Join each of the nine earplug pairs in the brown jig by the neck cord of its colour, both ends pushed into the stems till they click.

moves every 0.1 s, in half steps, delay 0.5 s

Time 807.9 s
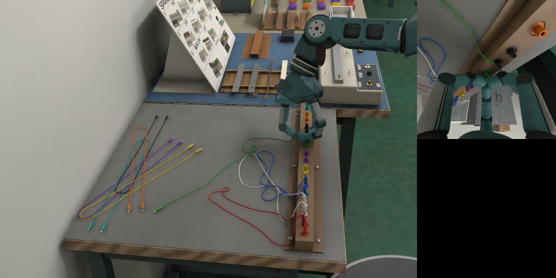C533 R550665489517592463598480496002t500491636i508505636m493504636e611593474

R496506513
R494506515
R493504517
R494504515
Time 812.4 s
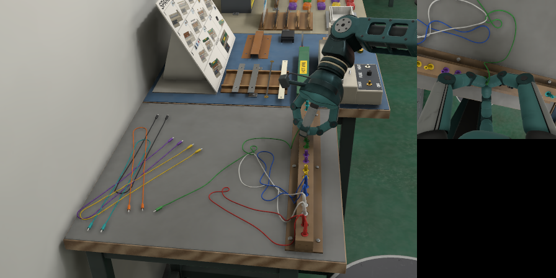C533 R548663493471596499542514590000t500491636i508505635m494503636e618592466

R502510498
R502510498
R502512498
R500512498
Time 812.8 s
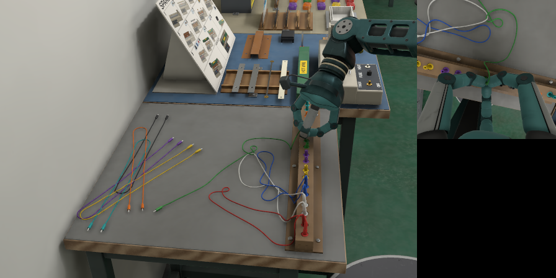C533 R548664493470596499542514590000t500491636i508505635m495503636e618592466

R501514496
R503516495
R506514497
hold
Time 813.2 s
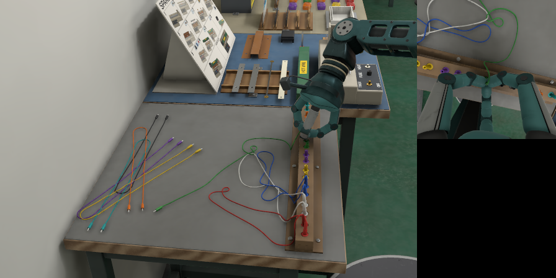C533 R548664493470595499542514590000t500491636i508505635m495503635e619591466

hold
R502510498t500512492i484491488m513492488
R500504500t500504497i494496496m505497496
R500502500t500499500i499500500m499500500
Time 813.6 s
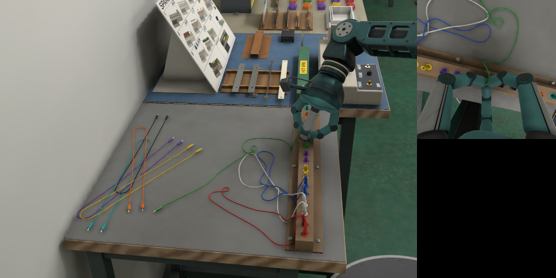C533 R548665493470595499542514590000t500491636i508505635m495503635e618592466

R500502500500498498500t500499500i501500500
R500498498501498484500t500499500i501501500m498501500
R498494498503500467500t500498500i502501500m497502500
R496492499502500461500t500497500i503502500m497502500
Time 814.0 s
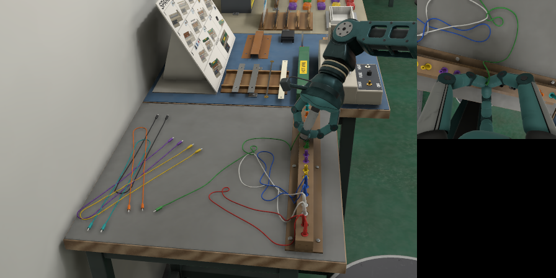C533 R548665493470595499542514590000t500491636i508505635m495503635e618592466

R496490499502500463500t500500501i501501501m502499501
R498494498502500477500
Rt500501500i501500501
Rt500500499m504498500
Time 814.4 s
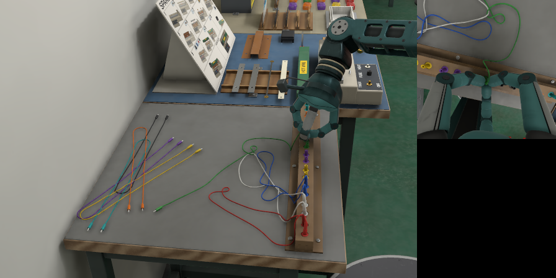C533 R549665493479598499542510590004t500488636i510506636m493504635e618592467

Rm504498500
Rt500503498i496498497m503498497
Rt500507496i492495494m506496493
Rt500507496i491495494
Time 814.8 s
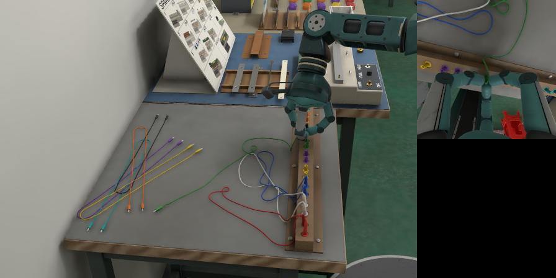C533 R549663492500600501543499590006t500487637i512507636m494504636e612593474

Rm506496494
R502504500t500508495i490494493m508495492
R502508500t500509494i488493491m510494491
R504510499t500510493i488493490m511494490
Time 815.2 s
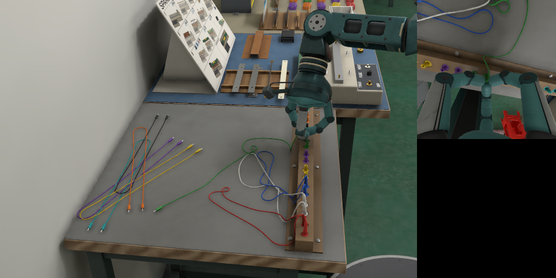C533 R549663492500600501543499590002t500488636i511506635m497502635e612593474

R504512499t500511492i486492488m512493488
R504512499t500512491i484491487m514492487
R504514499t500513491i484491486m514492486
hold
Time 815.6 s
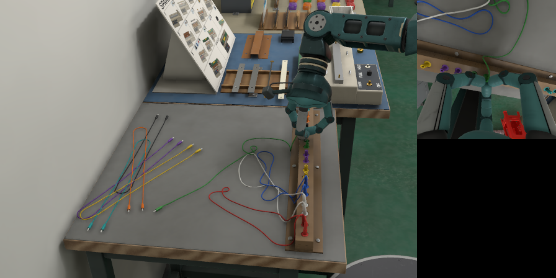C533 R549664492499600501543499590001t500489635i510506635m497502635e612593474

hold
R502510500t500507496i491495494m508495494
R502506500t500500501i499500500m501500500
R500504500t500499500i501500500m499500500
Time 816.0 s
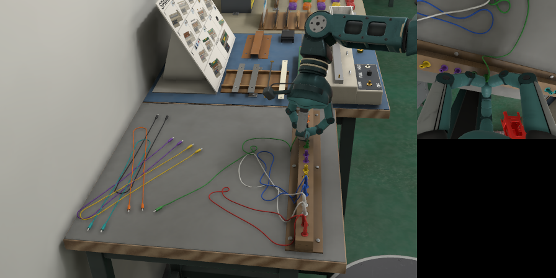C533 R549664492499600501543500590001t500489635i510506635m497502634e612593474

R500502500t500498500i502501500m498501500
R498498500t500497500i502501500m498501500
R498492500t500497500i503502500m497502500
R500476500t500493500i506504501m489506501
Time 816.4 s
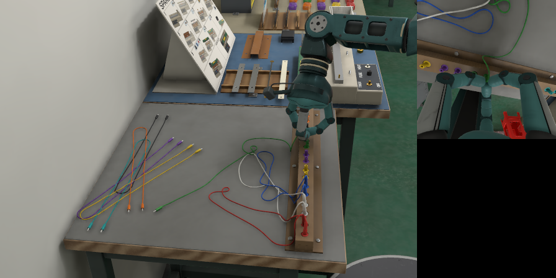C533 R549664492499600501543500590001t500489635i510506635m497502634e612593474

R500458502500498500500i505503501m489506501
R488448510506482509500t500496501i503501501m491505502
R467450522515462518500t500503501i498499501m499501502
R432466532526442524500t500503500i498499500m502499500
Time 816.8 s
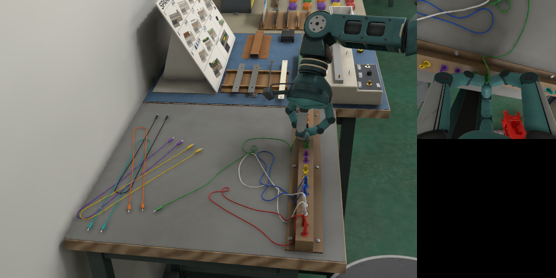C533 R549664492500600501543499590006t500486635i512507635m495503635e612593474

R400482535535428527500t500507497i493496496m509495495
R386488531538422524500t500501500i499500500m501500500
R382484524540418522500t500504498i494497497m505497497
R384478507540416520500t500499502i501500502m497502503
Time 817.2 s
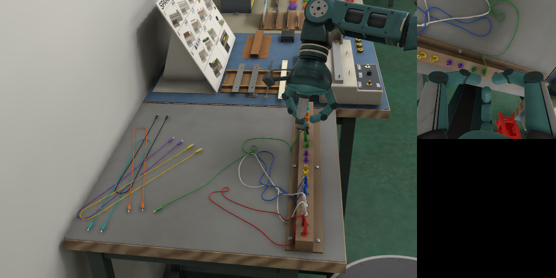C533 R548656493496600503538499592021t500480636i517510636m485509636e612593473

R385472493537414518500
R389468478535414516500m497502502
R392464463535412514500
R396460450536412512500
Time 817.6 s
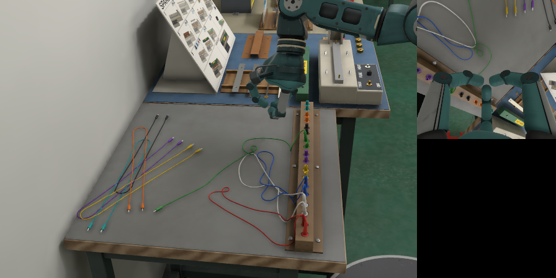C533 R525650501469593520484474595011t500485635i513507635m489506635e602593479

R403458441538410508500
R413456429539408504500
R422454422538406500500
R435454415538406498500
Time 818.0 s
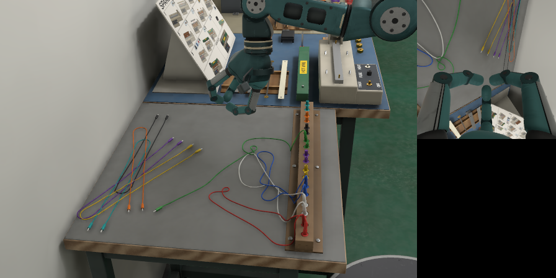C533 R499643499445582516437446557013t500485637i513507636m487507636e586590483

R444452410538406496500
R457450410539406493500
R465446415543408491500
R478444418544410485500
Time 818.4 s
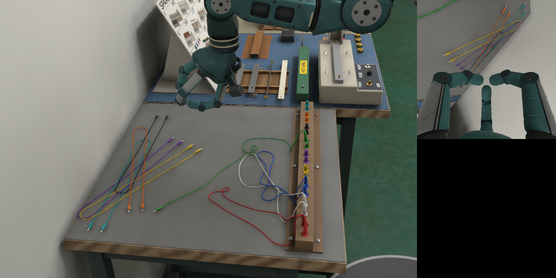C533 R478634484436577497424436489014t500485637i513508636m487507636e569584480

R489444421543412481500
R494452428537416482500
R496466440530428483500
R498496462518454487500
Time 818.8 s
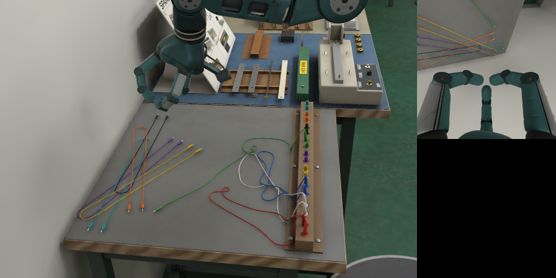C533 R467623465449583478454453425014t500485637i513508636m487507636e555576472

R499522484507478493500
R501522496502492498500
hold
hold
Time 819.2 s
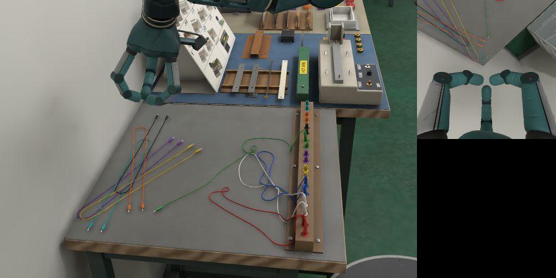C533 R465613448475595481508483402014t500485637i513508636m487507636e545564461

hold
R500500500
R500506500
R500516500e500516500
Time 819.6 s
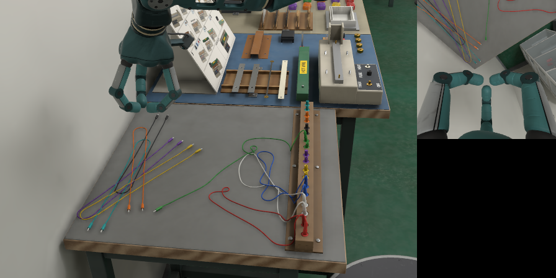C533 R465615445483597484523488404014t500485637i513508636m487507636e542560457

R500526502e500532500
R500536500e500542500
R498544500e500544500
R500552500e500546500
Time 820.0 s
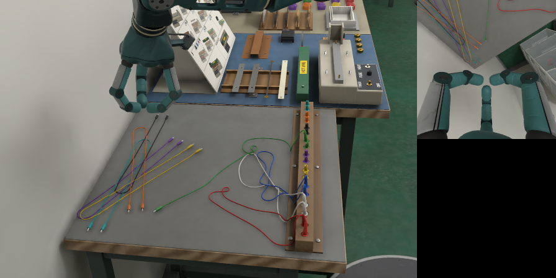C533 R465615445483597483523488404014t500485637i513508636m487507636e542560457

R500554500e500544500
R500548500e500544500
R500544500e500544500
R500544500e500544500
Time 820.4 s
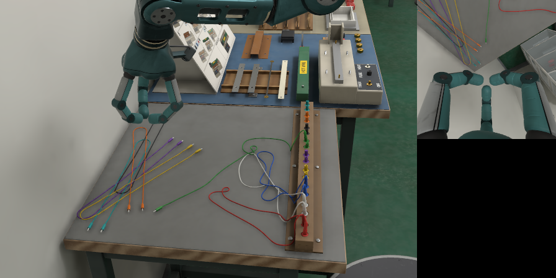C533 R465622445483597483523488403014t500485637i513508636m487507636e542566457

R500544500e500544500
R500542500e500544500
R500542500e500544500
R500542500e500544500
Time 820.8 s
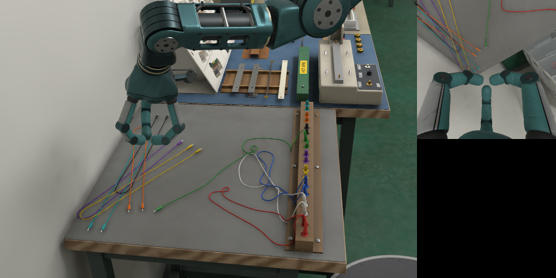C533 R465633445483597483523488403014t500485637i513508636m487507636e542576457

R500544500e500544500
R500544500e500544500
R500544500e502544500
R500542500e500544500
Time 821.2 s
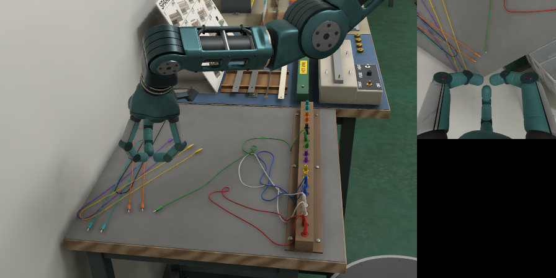C533 R465643445483597483523488403014t500485637i513508636m487507636e542585457

R500542500e500544500
R500542500e500544500
R500536500e500544500
R500526500e500540500
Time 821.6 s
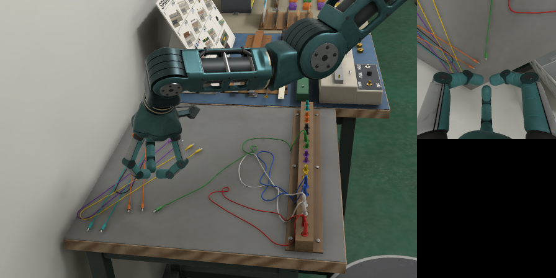C533 R465652445483597483523488403014t500485637i513508636m487507636e542595457

R500516500e500522500
hold
hold
hold
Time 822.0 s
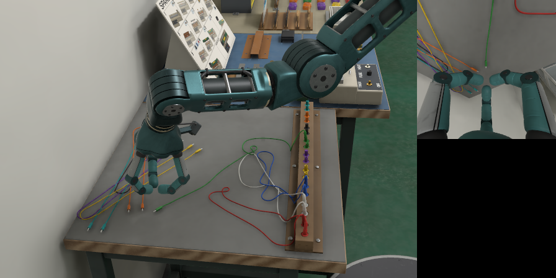C533 R465662445483597483523488403014t500485637i513508636m487507636e542605457

hold
R500520502
R500538502500500502500
R502540500
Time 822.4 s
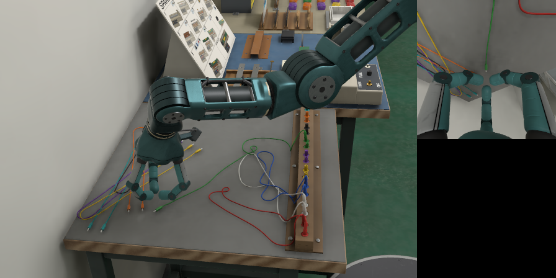C533 R465665445483597483523488403014t500485637i513508636m487507636e542610457

R502532500
R500524500
R500516500
R500508500
hold
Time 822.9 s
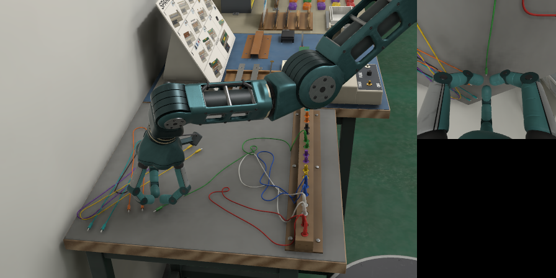C533 R465669445482597484523488403014t500485637i513508636m487507636e543610457

hold
Rt500502501i498499501m502499500
Rt500505501i496498501m504498500
Rm504498500
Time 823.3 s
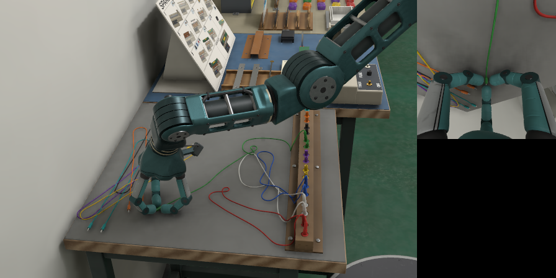C533 R465674445482597484523488403013t500485636i513507636m487507636e543610457

Rt500504500i496498500m504497500
Rt500499500i500500501m504498500
Rm504498500
Rt500502498i497499498m502499498
Rt500505497i495497496m504498496
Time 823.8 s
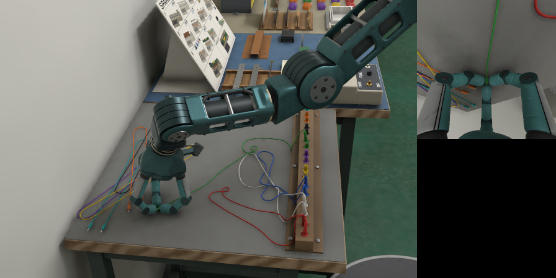C533 R465674445482597484523488403009t500488636i511506636m489507636e543610457

Rt500507496i493496494m506497495
Rt500506497i493496495
Ri493496496
hold
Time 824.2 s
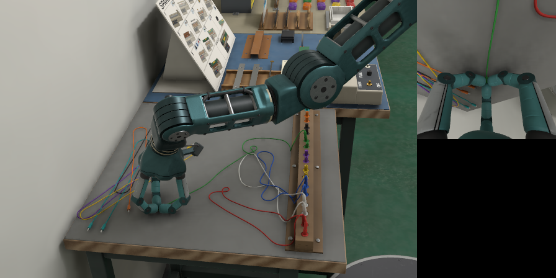C533 R465674445482597484523488403005t500489637i510506637m492505636e543610457

hold
R500494500
R500482500
R500466500
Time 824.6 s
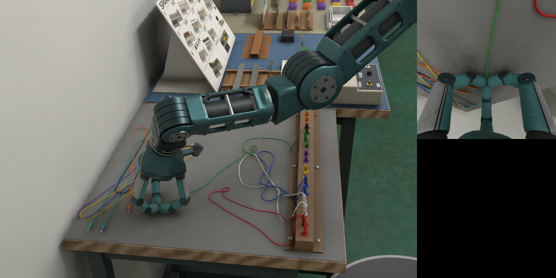C533 R465674445482597484523488403003t500490636i509505636m492504635e543610457

R502462500
R502474500
hold
hold
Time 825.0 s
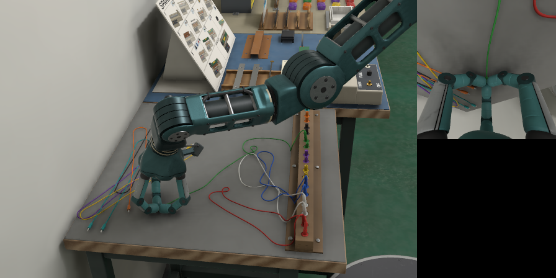C533 R465674445482597484523488403003t500490636i509505636m492504635e543610457

hold
hold
R500494500
R500484500t500505496i493497495m505497497e500484500
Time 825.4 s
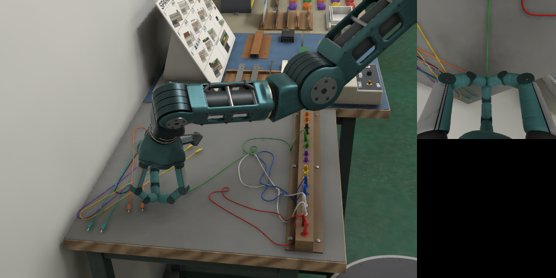C533 R466667445482597484523488403003t500490636i509505637m492504635e543611457

R500472500e500470500
R500464500e500460500
R500456502e500460500
R500450502e500460500
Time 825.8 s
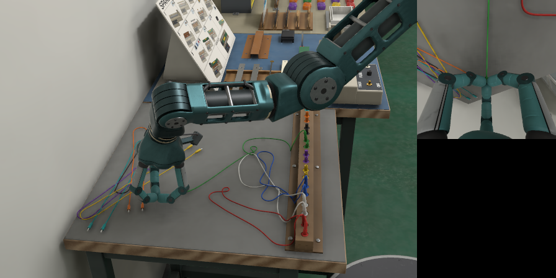C533 R465667445482597484523488403003t500490636i509505637m492504635e543611457

R500450500e500460500
R500460500i493497494e500460500
R500462500i493497494e500460500
R500460500i493497495m505498497e500460500
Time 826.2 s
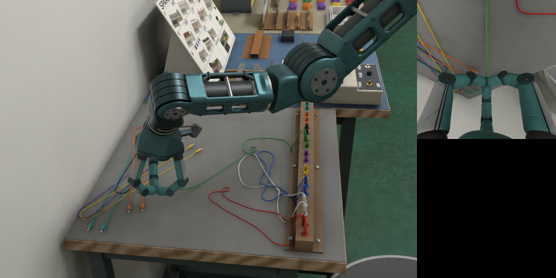C533 R465661445482597484523488403003t500490636i509505637m492504636e543605457

R500462500i492497495e500460500
R500462500i492497495e500460500
R500462500i492497495e500460500
R500460500i492497495m505498497e500460500
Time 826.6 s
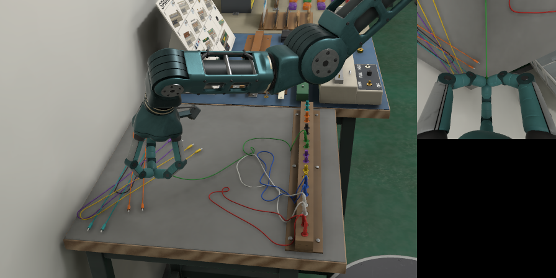C533 R465651445482597484523488403003t500490636i509505636m492504636e543597457

R500462500i492497494m505498497e500460500
R500460500i492497494m505498497e500460500
R502460500i492498494m505498497e500460500
R502458500i492498494m505498497e500460500
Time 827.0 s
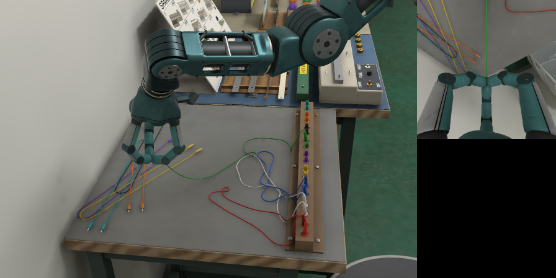C533 R465642445482597484523488403003t500490636i509505637m492504636e543588457

R500458500i492498494m505498497e500460500
R500460500i492498494m505498497e500460500
R500460500i492498494m505498497e500458500
R500462500i492498494m505498497e500458500
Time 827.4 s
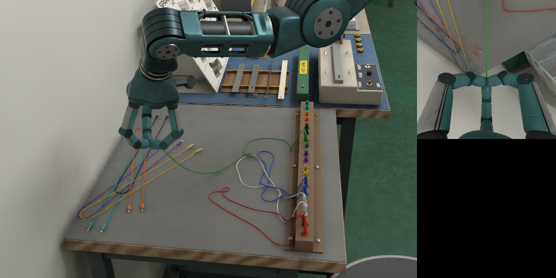C533 R465634445482597484523488403003t500490636i509505637m492504636e543579457

R500468500i492498494m505498497e500460500
R500476500i492498494m505498497e500466500
R500488500i492498494m505498497e500480500
R500496500i492498494m505498497
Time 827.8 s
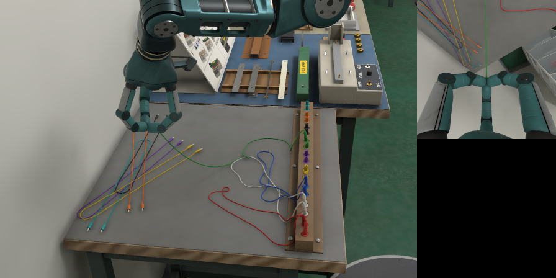C533 R465625445482597484523488403003t500490636i509505637m492504636e543570457

Ri492498494m505498497
Ri492498494m505498497
Ri492498494m505498497
Ri492498494m505498497
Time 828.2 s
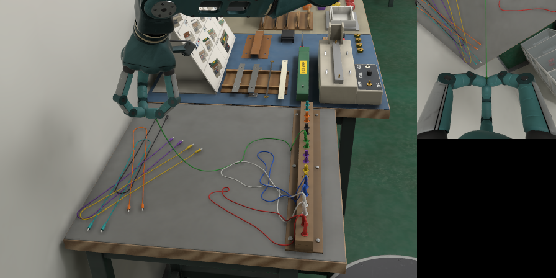C533 R465618445482597484523488403003t500490636i509505637m492504636e543562457

R499500506498508502500i492498494m505498497
R497506519495524509500i492498494m505498497
R494514536492542515500i492498494m505498497
R491520554486562523500i492498494m505498497
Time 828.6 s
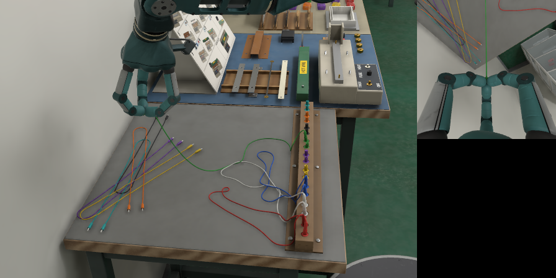C533 R465617445482597484523488403003t500490636i509505637m492504636e543561457

R489522567477576530500i492498494m505498497
R490526575469584532500i492498494m505498497
R493530580463588533500i492498494m505498497
R504530585460590529500i492498494m505498497
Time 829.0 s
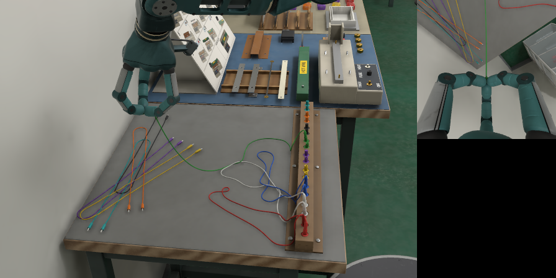C533 R465618446478596484516487402003t500490636i509505637m492504636e544562458

R517530588460590525500i492498494m505498497
R530530592459592521500i492498494m505498497
R540530595461594519500i492498494m505498497
R552528595464596516500i492498494m505498497
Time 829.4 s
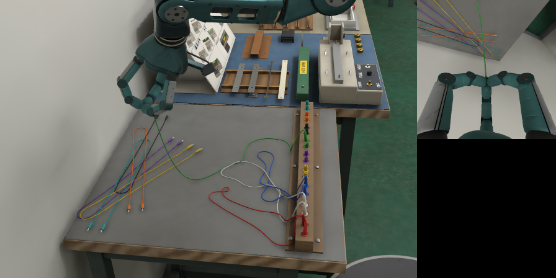C533 R462623460451586488468469411003t500490636i509505636m493504636e549570465

R564530593466596516500i492498494m505498497
R573532587466594518500i492498494m505498497
R582532576464594518500i492498494m505498497
R592532564460594515500i492498494m505498497
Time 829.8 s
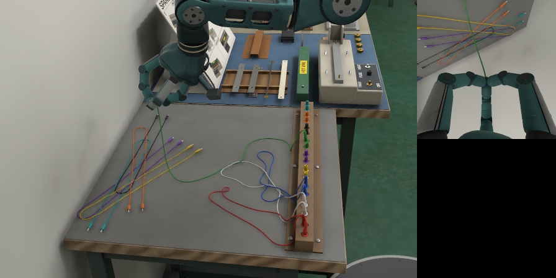C533 R465629480432573505431438462003t500490636i509505636m493504636e558578474

R600534552460592513500i492498494m505498497
R606534539461592509500i492498494m505498497
R609534524460594503500i492498494m505498497
R611532512460594501500i492498494m505498497
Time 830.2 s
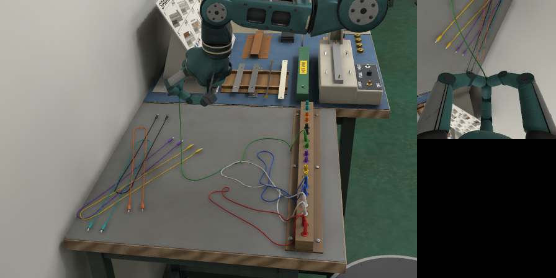C533 R478636501437570534438428531003t500490636i509505636m493504636e569584480

R609530500462594500500i492498494m505498497
R605526485461594498500i492498494m505498497
R597520472459594499500i492498494m505498497
R588512459457592499500i492498494m505498497
